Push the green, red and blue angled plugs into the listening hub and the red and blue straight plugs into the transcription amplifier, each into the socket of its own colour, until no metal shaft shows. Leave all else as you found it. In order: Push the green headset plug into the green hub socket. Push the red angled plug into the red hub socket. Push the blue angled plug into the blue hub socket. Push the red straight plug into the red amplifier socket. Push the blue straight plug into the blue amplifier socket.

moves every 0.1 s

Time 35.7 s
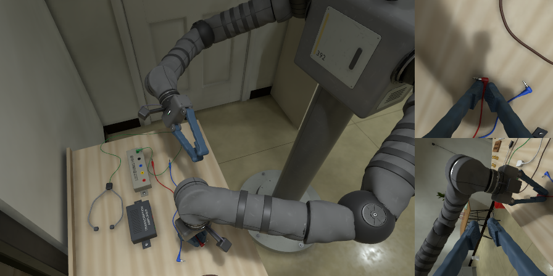C551 R497641347547526415452588500014e496632480 L494697312500600500419500441004e576624300

L501502501
hold
L501501501
hold
hold
R500500498 L500497500
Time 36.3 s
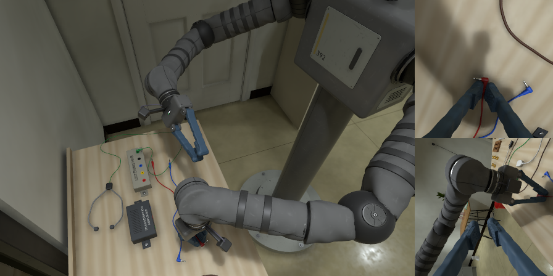C551 R497641347547526415452588500014e496632480 L494697312500600500419500441004e576624300

R501500497 L501492500500501500500
R502501494 L501483499500504501500
R502502491 L501476498501510501500
R503503487 L503474495502524502500
R504503484 L504476491502538503500
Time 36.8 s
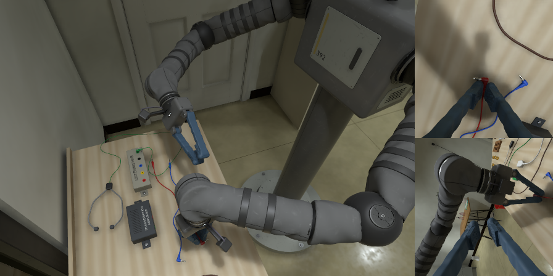C551 R497642344547526415452588500014e496632477 L495691312499600501414500450004e578620297

R505504481 L506479489502550505500
R506504478 L508481487502557506500
R506505475 L508482487502560507500
R507505473 L508482486501562508500
R507506473 L508483487500562509500
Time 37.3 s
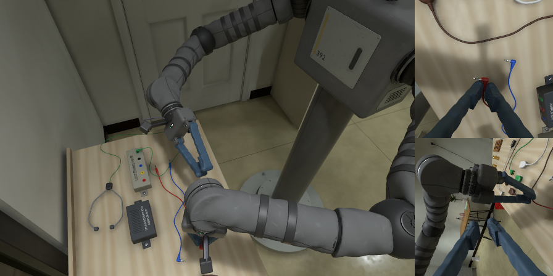C551 R500644335547526415452588500014e496633469 L498683307493600506403492522004e584613290

R507506473 L508483487500562509500
R507506473 L509483487499562510500
R507506472 L508482486498562511500
R507505472 L508482486497562513500
R507505472 L509482486496562513500
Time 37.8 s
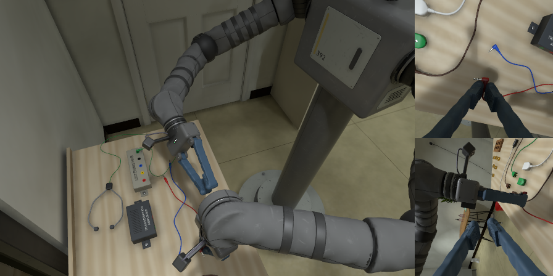C551 R503646324547526415452588500014e498634459 L501676302487598512455483588003e592607284

R507505473 L508482486495562514500
R507506473 L508482487494562515507
R507506473 L508483486493562515500
R506505476 L507485488494553514500
L505490492496534509500
